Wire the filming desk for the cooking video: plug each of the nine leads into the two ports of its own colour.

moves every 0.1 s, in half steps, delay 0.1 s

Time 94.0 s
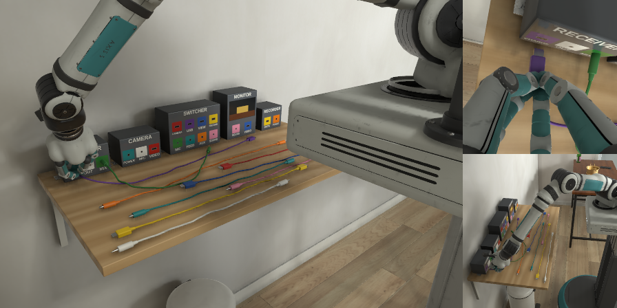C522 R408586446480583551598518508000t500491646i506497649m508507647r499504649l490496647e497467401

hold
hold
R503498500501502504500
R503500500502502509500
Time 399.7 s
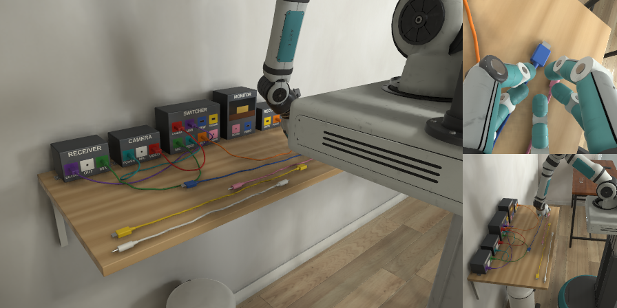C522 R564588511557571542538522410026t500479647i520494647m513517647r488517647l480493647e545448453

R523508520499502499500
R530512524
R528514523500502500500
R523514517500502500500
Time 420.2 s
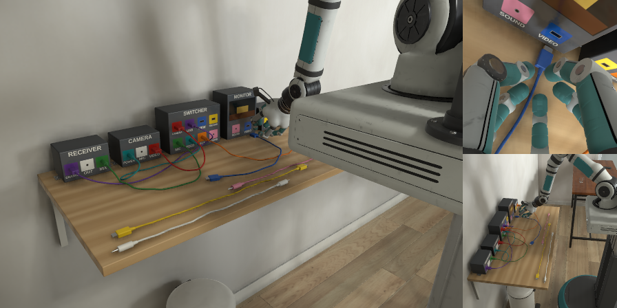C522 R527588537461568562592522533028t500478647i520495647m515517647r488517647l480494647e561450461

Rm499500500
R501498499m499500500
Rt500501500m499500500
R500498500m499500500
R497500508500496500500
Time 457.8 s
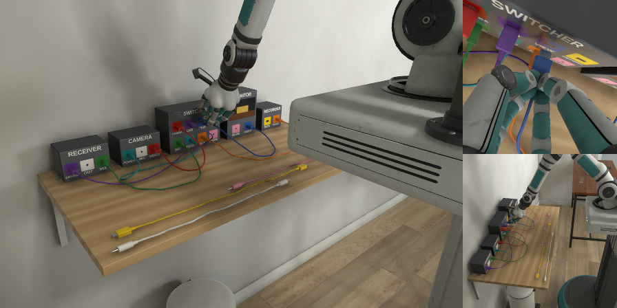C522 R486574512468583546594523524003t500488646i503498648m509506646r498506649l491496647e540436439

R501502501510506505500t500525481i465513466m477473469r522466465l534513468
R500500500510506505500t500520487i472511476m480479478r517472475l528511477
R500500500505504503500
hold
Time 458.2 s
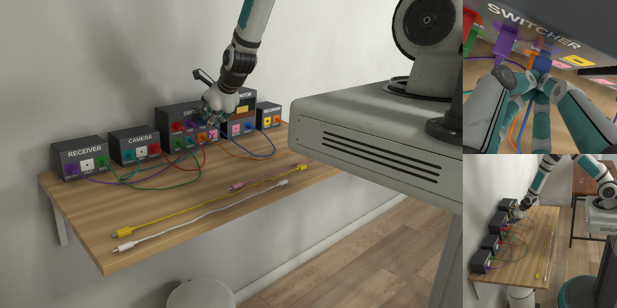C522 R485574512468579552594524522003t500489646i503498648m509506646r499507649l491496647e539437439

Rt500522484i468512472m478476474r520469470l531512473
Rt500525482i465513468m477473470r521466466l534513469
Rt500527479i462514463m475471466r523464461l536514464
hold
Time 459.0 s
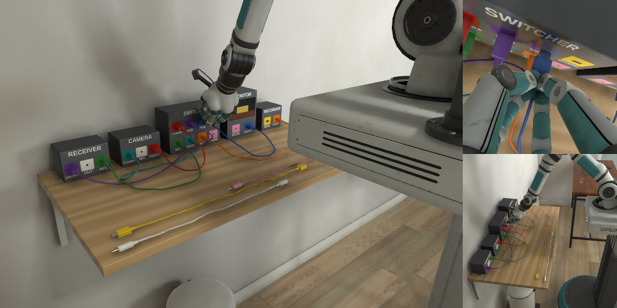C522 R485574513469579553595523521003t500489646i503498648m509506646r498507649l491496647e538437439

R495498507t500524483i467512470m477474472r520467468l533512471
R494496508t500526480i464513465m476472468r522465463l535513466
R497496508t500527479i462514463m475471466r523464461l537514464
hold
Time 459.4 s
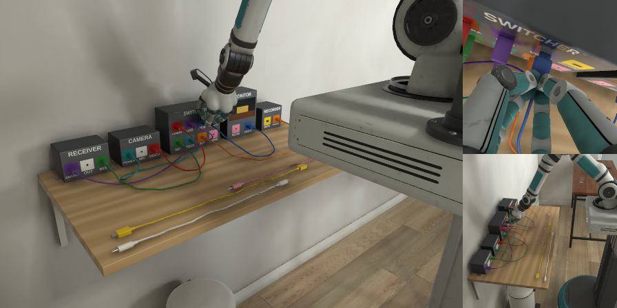C522 R484574513469580552595523521003t500489646i502498647m508506646r498507649l491496647e538438439

hold
Ri463513463l537513464
R497498505t500530475i459515454m473468458r526460452l541514456
R494498508t500535469i454516443m470464448r528457440l545516446
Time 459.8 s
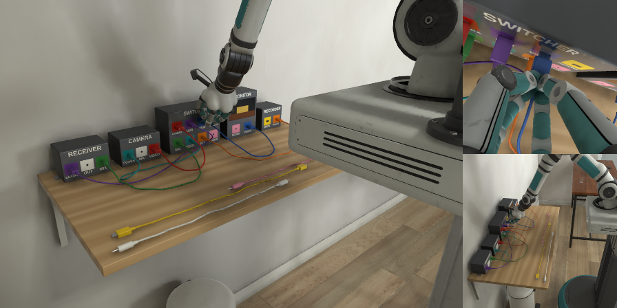C522 R484574513469580552595523521003t500489646i502498647m508506646r498507649l491496647e538438439

R491496511t500535468i454516441m470464446r528456438l545516444
R489496515i454516440r528456437l545516443
R488498516m470464446
R488496519l546515443
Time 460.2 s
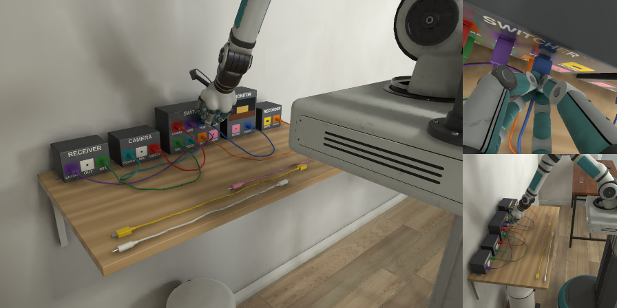C522 R483574514469580552595523521002t500490645i502499647m508506646r499508649l490497647e537438439

R486496520r528455437
Rl546514443
R491498514i455515441
hold
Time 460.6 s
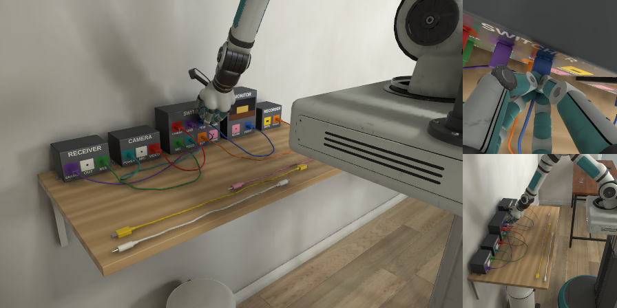C522 R482574515470580551595523521002t500490645i501499647m508506646r499508649l490498647e537439440

hold
R497498508
R501498501t500534469i455515443m470464447r528455438l546514444
R501498501t500525479i465512461m475471463r522464457l537511461
R501498501t500505494i493503488m490492488r505487485l513504487
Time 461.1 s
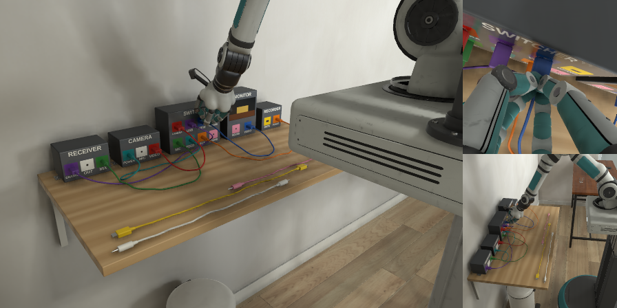C522 R483574515469580552595523521002t500490645i501499647m508506646r499508649l491497647e537438439

Rt500490501i517495499m503509500r490508497l491497499
Rt500489502i519495501m504511501r488511498l488496500
Rm503510502l487495501
Rr492507502l492497502
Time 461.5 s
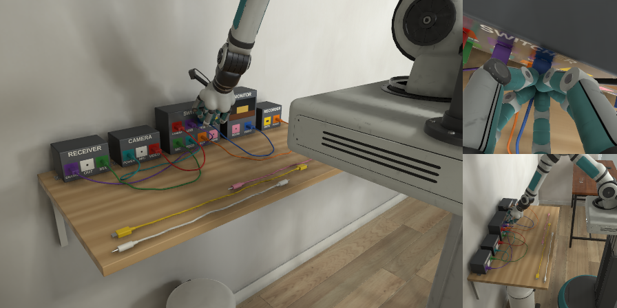C522 R482574515469579552595523521016t500482645i510496644m511512645r493512645l486495645e537439439

Rr497502501l497499501
Rl501500501
R506496498
R506494495
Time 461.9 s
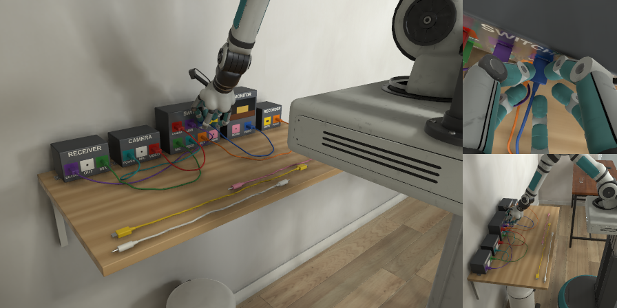C522 R482574515469579552595523521028t500478647i521493647m513518646r487518646l478493647e537438439

R509490492
R513484488t500501500i499500500m499499500r501499500l501501500
R519474483
R524466479500502500500
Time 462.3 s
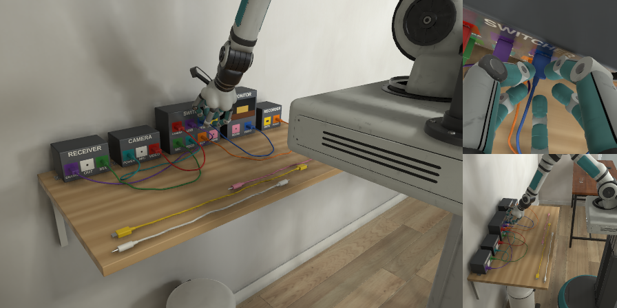C522 R484572513469579552595523521028t500478647i521493647m513518646r487518646l479493647e539436438

R537464475500508503500
R548468473501516504500
R565478474500526506500
R579488475501534507500
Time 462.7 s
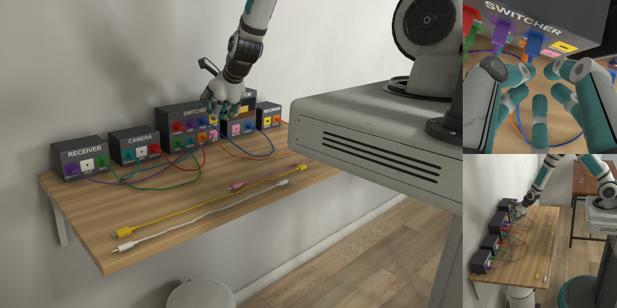C522 R491565508471579554596525516026t500479647i520493647m512517646r487517646l480494647e544429432

R588498478501540507500
R589506480501544504500
R588512481503544503500
R587516484503544500500
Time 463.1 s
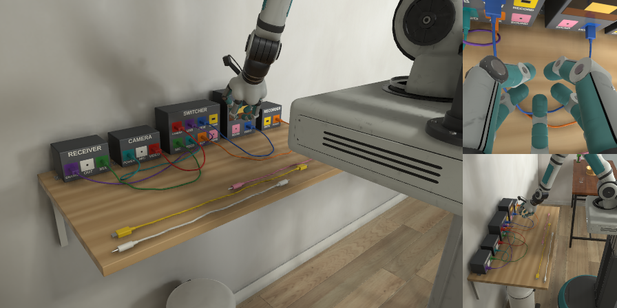C522 R509564504483577561595530488026t500479647i520493647m512517646r487517646l480494647e548425429

R586518485504544499500
R586522485504544496500
R584524487503544495500
R581526489505544493500
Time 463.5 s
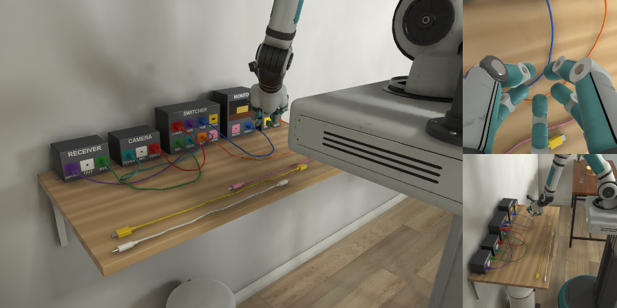C522 R528568501504575565586530459026t500479647i520493647m512517646r487517646l480494647e548426430

R580528491505542490500
R580530491503542489500
R575530495505542490500
R571534496506540489500
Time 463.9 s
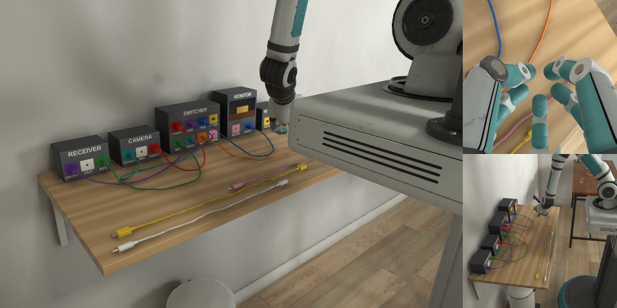C522 R546574499530573562571527435026t500479647i520493647m512517646r487517646l480494647e545431436

R567538497503538489500
R561538499503534489500
R549534502502526490500
R535530501500518494500
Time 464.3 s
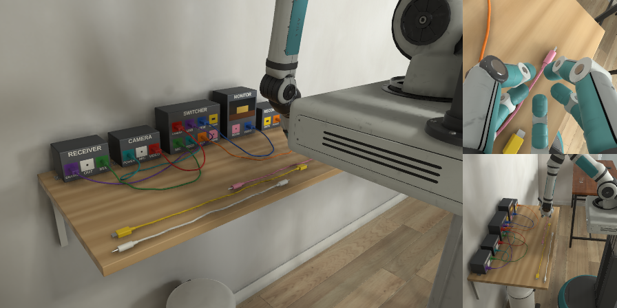C522 R561582499551567553552525418026t500479647i520493647m512517646r487517646l480494647e542441445

R520520501500510497500
R510510502
R504504502
R503500500
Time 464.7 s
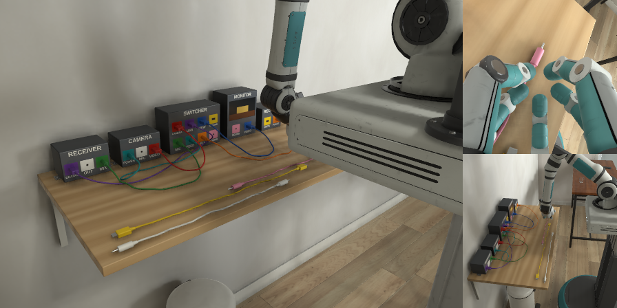C522 R566587499558566548545524414026t500479647i520493647m512517646r487517646l480494647e541447450

hold
hold
R509502508
R517508517
R525514526
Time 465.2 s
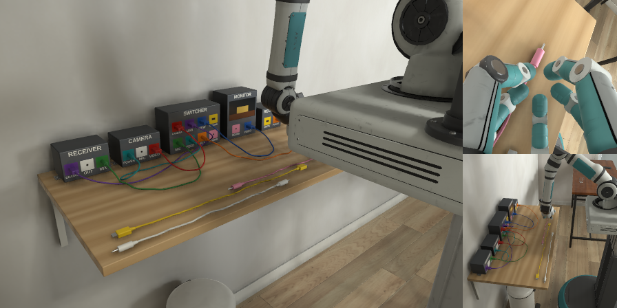C522 R567588500558565548545524414026t500479647i520493647m512517646r487517646l480494647e542447451

R528516529
R521518521
R512518511500500500500
R505514503
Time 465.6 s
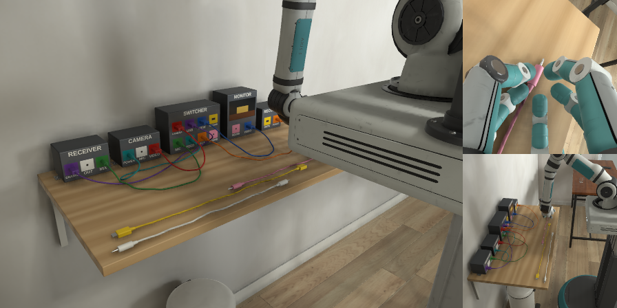C522 R572591506558566548545524414026t500479647i520493647m512517646r487517646l480494647e545451455

R503510500t500502500i498501500m499499500r501499500l502501500
R503508500t500505500i495502500m497496500r503496500l505502500
R503508500t500505500i495502500l505502500
R503508500t500505500i494502500m497496500r501496501l505502500
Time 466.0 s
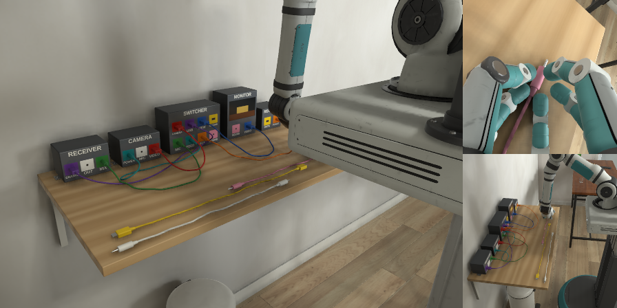C522 R572594506558566548545523414022t500481647i518494647m511516647r490516646l482494647e545453457

R503506500t500505500i494502500m497496500r501496501l505502500
R503506500500500500500t500505500i494502499m497496500r501496501l504502500
R503506500t500505500i494502499m497496500r501495500l504503500
R503506500t500506499i494502499m496495499r501495500l505503500
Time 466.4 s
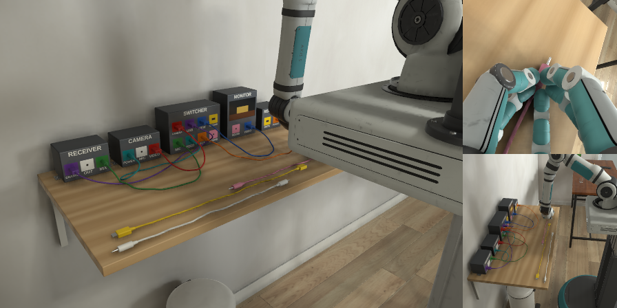C522 R572595506558566548545523414011t500487647i512496647m508511647r494512647l489495647e545454458

R503506500t500507499i493502501m495495499r501494500l505504500
Rt500508499i492502501m494493500r501493501l506504502
Rt500509498i491503499m493492500r502491501l507504500
Rt500511498i490503497m492491498r503490499l508505498
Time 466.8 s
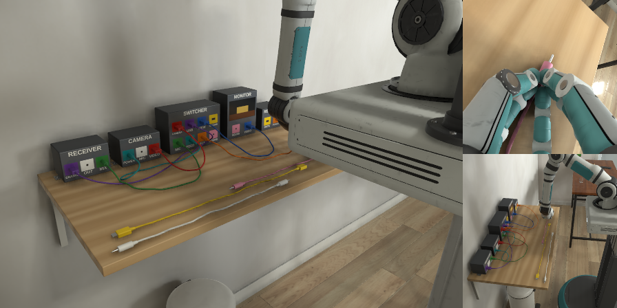C522 R572595506558566548545523414009t500488649i510497651m509510650r497511649l492495649e545454458

Rt500513497m491490496r503489497
Rt500515494i488504494m489488493r504488495l510505495
Rt500527482i468511479m476471478r516471480l530512480
R506504500t500541468i451516456m465456454r527456456l548518457
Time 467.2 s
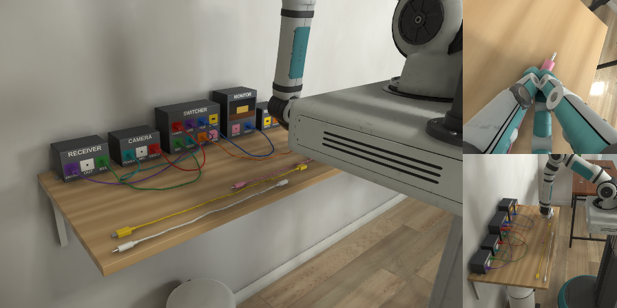C522 R572595506558565548545524414007t500489652i508497651m509509653r498509651l493496651e545454458

R507498499t500544463i447517446m463453444r530453446l552519447
R506488498t500542465i449516448m463454445r529455448l551516448
R504480499i451515448m463453444r529454447l551514448
R501474499t500542464i450515447m462453442r529453445l551514446
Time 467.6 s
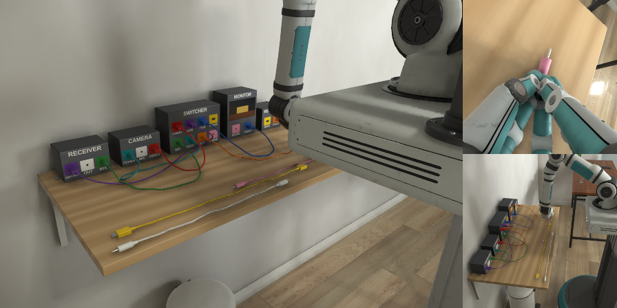C522 R572594506558566548545523414002t500492650i504499649m509507652r500507650l495500650e545453457

R501472499t500543463i449516445m462453440r529453444l552514444
R501472499t500543462i448516443m461452439r529452442l553515443
R501478499t500544461i448517441m461452437r529452440l553515441
R501486499t500544460i447517439m460452435r530451439l554515439
